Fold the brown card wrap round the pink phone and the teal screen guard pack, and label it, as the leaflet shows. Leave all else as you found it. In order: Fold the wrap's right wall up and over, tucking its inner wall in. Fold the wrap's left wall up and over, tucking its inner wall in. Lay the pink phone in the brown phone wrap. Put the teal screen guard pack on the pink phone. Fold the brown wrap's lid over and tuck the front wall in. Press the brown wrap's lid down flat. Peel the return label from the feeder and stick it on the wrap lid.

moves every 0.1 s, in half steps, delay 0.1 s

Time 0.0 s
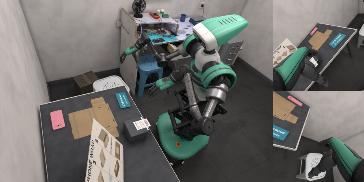C544 R501709542499600499401499489096t515488623i521606624m504606625r487607622l472604602e570725578 L547697450500600499600500510096t515512623i521394624m504394625r487393622l472396602e605708400

hold
R502494501 L502494501
R502482501e503482499 L502482501e504482499
R502466501499500502500e509466499 L502468501e511464498
R502454501e511452499 L504456501499500502500e515450499
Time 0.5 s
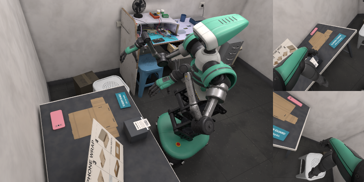C544 R501705542499600499401499489096t515488623i521606624m504606625r487607622l472604602e570721577 L547693450500600499600500510096t515512623i521394624m504394625r487393622l472396602e605703400

R504450499e507448498 L504450501e510450501
R503446499e505446498 L500446500e506450502
R498454499e507450498 L498454499e508452503
R497460501e509454499 L500460500e512456502
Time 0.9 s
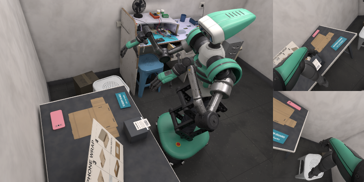C544 R501694542499600499401499489096t515488623i521606624m504606625r487607622l472604602e572709577 L547683450500600499600501510096t515512623i521394624m504394625r487393622l472396602e607692401

R500462500e511454499 L500460500e512458502
R502460501e510454501 L500460500e512456502
R502462501e510454501 L500462500e513456500
R500462500e509454499 L500460500e510456501
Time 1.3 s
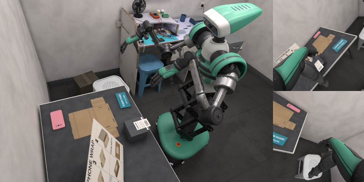C544 R501685542499600499401499489096t515488623i521606624m504606625r487607622l472604602e574699577 L547674450500600499600501510096t515512623i521394624m504394625r487393622l472396602e609683401

R498460499e509454499 L500458500e508456503
R500460500e507454498 L500460500e508456503
R500462500e507456498 L500462500e508458503
R500466500e509458499 L500464500e510460501
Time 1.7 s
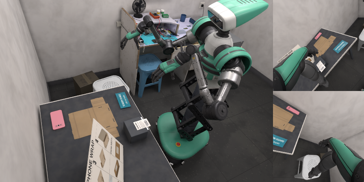C544 R501676542499600499401499489096t515488623i521606624m504606625r487607622l472604602e575689577 L547665450500600499600500510096t515512623i521394624m504394625r487393622l472396602e611673401

R500476500501500498500e513462500 L498474499e515462501
R500488500e508478501 L498488499501500498500e511478499
hold
hold
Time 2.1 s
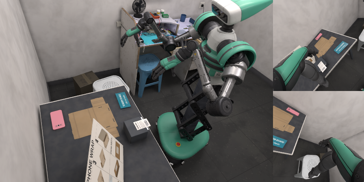C544 R501674542500600500401500489096t515488623i521606624m504606625r487607622l472604602e577684577 L547662450501600499600499510096t515512623i521394624m504394625r487393622l472396602e613668401

R497498501
hold
hold
B502500501
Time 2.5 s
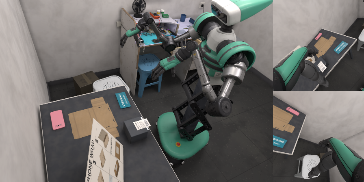C544 R501674542500600500401500489096t515488623i521606624m504606625r487607622l472604602e577684577 L547662450501600499600500510096t515512623i521394624m504394625r487393622l472396602e612669401

B506499504
B511499509
B517498513
B523498517
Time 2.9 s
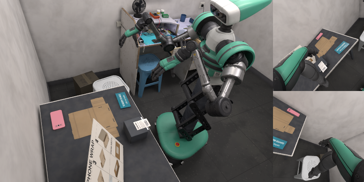C544 R496673539499600499401499487096t515488623i521606624m504606625r487607622l472604602e571684575 L544662447500600499599500512096t515512623i521394624m504394625r487393622l472396602e611669401

B528497521
B532497524
B535496526
B538497528
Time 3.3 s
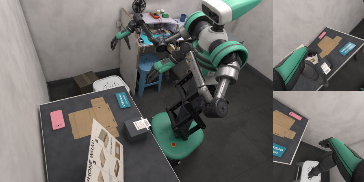C544 R481673528500600499402499480096t515488623i521606624m504606625r487607622l472604602e553684570 L535662440500600499598500519096t515512623i521394624m504394625r487393622l472396602e605669398

B540497530
B541496530
B541496530
B540496529
